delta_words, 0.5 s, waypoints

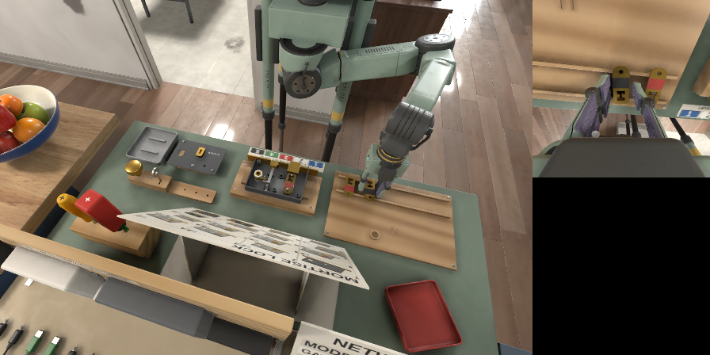R 275 653 387, 0 100 0, -98 0 18, 35. Base. Camera 687, -2 84 54, 100 2 0

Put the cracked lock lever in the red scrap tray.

R left 2 up 28 tipaway 0 open 1 B500500500
